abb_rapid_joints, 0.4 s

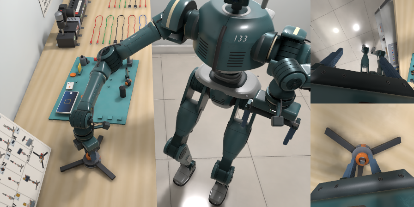R joints 61 37 -67 61 -112 83 -141, 566 -309 49, 0 1 -100, 31 95 1, 36. L joints 129 57 -107 112 -65 98 -127, 387 253 372, 0 0 -100, 0 -100 0, 110. Torso joints 394. Base. Camera 1003 269 1025, -59 -37 -71, -53 85 0
T_ROB_R: MoveAbsJ [61.2,36.6,-67.1,60.7,-111.7,82.7,-141.1], vmax, fine, tool0;
T_ROB_R: g_MoveTo 36.1;
T_ROB_L: MoveAbsJ [129.4,57.3,-107.0,112.0,-64.6,97.8,-126.6], vmax, fine, tool0;
T_ROB_L: g_MoveTo 110.0;
Set_torso [394.2];
Set_base [0.0,0.0,0.0];

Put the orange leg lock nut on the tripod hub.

T_ROB_R: MoveAbsJ [61.2,36.4,-67.2,60.3,-111.8,82.4,-141.2], vmax, fine, tool0;
T_ROB_R: g_MoveTo 0.2;
